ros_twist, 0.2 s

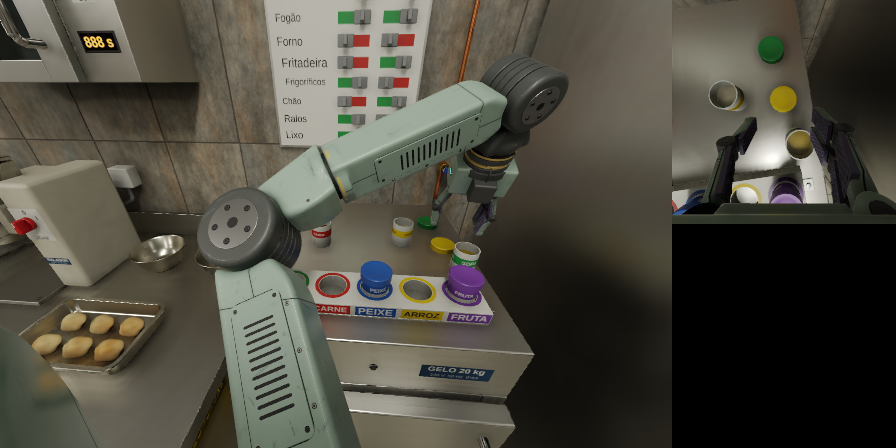R 721 95 104, 37 14 -92, 36 -93 0, 68. Base. Camera 231 51 343, 71 49 -50, 56 -83 0

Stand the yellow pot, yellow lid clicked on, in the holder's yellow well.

twist: {linear: {x: 0.138, y: 0.058, z: -0.075}, angular: {x: 0.01, y: -0.02, z: 0.07}}
gripper: {position: 0.068}
cmd_vel: {linear: {x: 0.000, y: 0.000}, angular: {z: 0.00}}
